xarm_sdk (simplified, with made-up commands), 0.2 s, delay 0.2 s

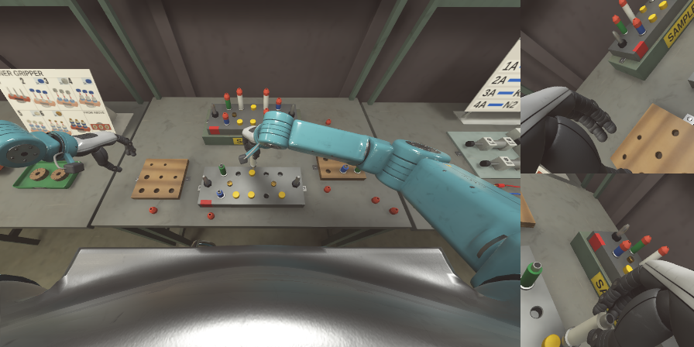R 454 24 159, 0 0 -100, 90 44 0, 14, tips 15 32 124, 25 60 125, 7 60 125. L 402 420 192, 0 0 -100, -97 23 0, 45, tips 15 -16 124, 24 -77 125, 7 -77 125. Base. Head 0 60. Camera 97 0 635, 50 0 -87, 0 -100 0
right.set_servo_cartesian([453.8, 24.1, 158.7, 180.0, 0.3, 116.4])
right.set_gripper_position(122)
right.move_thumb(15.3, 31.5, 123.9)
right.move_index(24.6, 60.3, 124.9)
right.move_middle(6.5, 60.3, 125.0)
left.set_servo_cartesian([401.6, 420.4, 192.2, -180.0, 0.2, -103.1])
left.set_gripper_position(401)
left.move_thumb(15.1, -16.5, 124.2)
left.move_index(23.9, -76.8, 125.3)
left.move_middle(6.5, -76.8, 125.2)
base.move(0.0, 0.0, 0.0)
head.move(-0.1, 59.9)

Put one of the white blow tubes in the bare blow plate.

right.set_servo_cartesian([442.0, 86.1, 135.6, 179.9, -0.1, 119.4])
right.set_gripper_position(0)
right.move_thumb(17.1, 47.0, 118.9)
right.move_index(22.9, 52.5, 122.2)
right.move_middle(6.1, 52.5, 121.8)
left.set_servo_cartesian([401.6, 420.4, 192.0, -179.9, 0.2, -103.2])
left.set_gripper_position(398)
left.move_thumb(14.9, -16.6, 124.2)
left.move_index(23.9, -76.9, 125.2)
left.move_middle(6.1, -76.8, 125.2)
